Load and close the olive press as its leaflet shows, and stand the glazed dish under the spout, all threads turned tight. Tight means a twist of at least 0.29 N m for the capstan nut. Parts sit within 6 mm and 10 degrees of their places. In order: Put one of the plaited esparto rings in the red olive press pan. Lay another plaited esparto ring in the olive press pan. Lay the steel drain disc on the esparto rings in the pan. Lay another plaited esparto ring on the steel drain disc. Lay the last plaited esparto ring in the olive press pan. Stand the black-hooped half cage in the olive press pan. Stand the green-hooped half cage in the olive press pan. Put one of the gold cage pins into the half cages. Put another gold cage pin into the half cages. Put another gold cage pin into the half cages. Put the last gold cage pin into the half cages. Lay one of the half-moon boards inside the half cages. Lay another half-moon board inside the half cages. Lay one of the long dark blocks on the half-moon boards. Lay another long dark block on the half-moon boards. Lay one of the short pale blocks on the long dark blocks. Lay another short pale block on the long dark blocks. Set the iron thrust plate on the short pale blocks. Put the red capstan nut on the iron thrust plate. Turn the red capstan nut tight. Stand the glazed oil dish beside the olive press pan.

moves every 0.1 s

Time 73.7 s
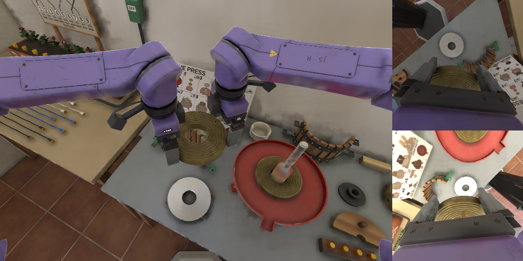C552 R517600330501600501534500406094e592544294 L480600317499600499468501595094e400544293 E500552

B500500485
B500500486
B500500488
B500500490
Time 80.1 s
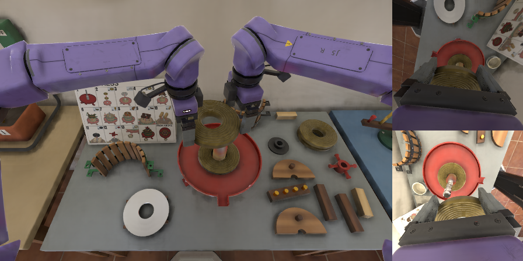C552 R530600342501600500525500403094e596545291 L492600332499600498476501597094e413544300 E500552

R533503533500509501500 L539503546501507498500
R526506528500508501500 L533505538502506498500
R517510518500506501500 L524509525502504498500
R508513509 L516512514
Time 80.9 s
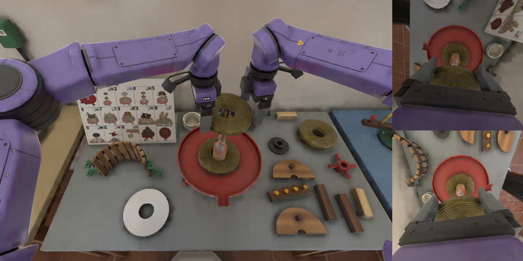C552 R541605352501600500517500401094e598548291 L503605346500600499485501599094e430547305 E500552

hold
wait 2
R496508497 L504507499
R496519497 L504518499
R496532497 L504531499
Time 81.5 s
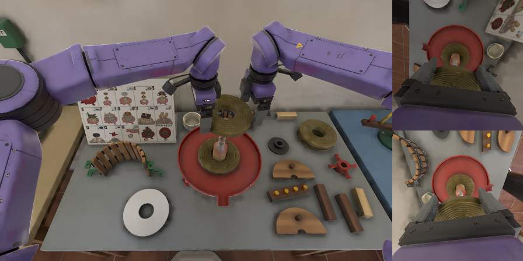C552 R541608352501600500517500401094e599549292 L503608346500600499485501599094e430549306 E500552

R496540498 L505539500
R496549498 L505548499
R496555497 L504554499
R495558497 L504557499
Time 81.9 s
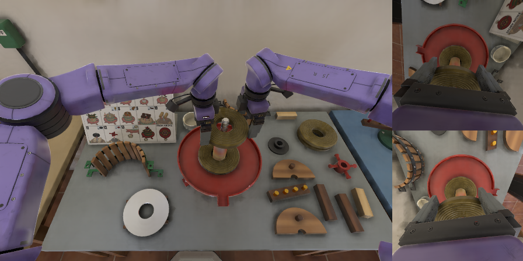C552 R541624352501600500517500401094e599556293 L503624345500600499485501599094e429557308 E500552

R495557497 L504556500
R496549497 L504548500
R496540497 L504540500
R496532497 L504532499
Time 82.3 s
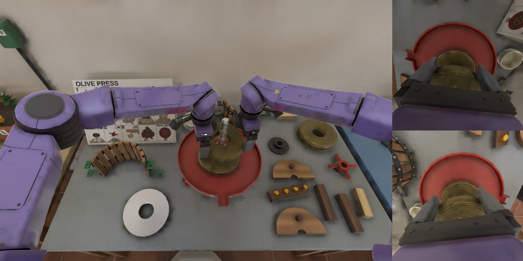C552 R541643351501600500517500401094e599565295 L503643345500600498485502599094e431567309 E500552

R495529498 L504529499
R495530498 L504530500
R495532498 L504531500
R495528498 L504527500
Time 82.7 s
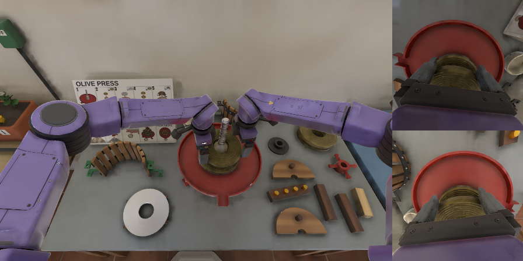C552 R541654352501600500517500401094e597570297 L503654345500600498485502599094e432573309 E500552

R495522498 L504521500
R495516498 L504515500
R495512498 L504511500
R495507497 L504507500
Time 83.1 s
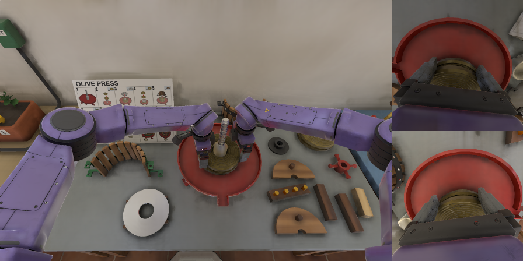C552 R541661352501600500517500401094e596574297 L503661345500600499485501599094e433577309 E500552

R495503498
hold
hold
hold
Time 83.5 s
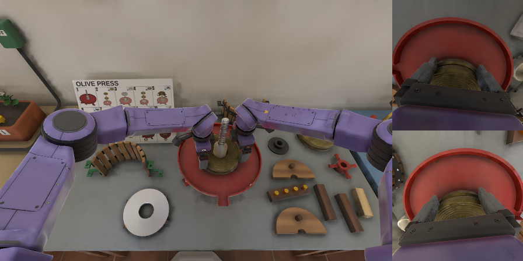C552 R541662352501600501517500401094e596574298 L503662345500600499485501599094e433578309 E500552

R501500499 L498499499
R507499500 L492497498
R512492501 L488491498
R512485501 L487484497
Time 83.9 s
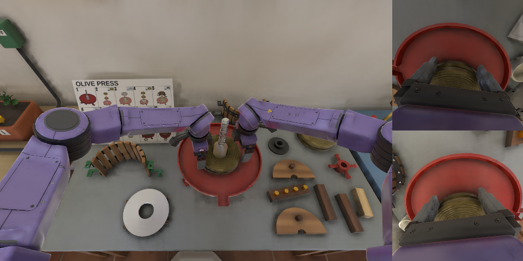C552 R544660352500600500517500401094e598574296 L500660344501600500484501599094e430577309 E500552

R507478495 L488479492
R502477486 L488478484
R495480470500501500500 L486480470
R488484456 L484484457500501501500
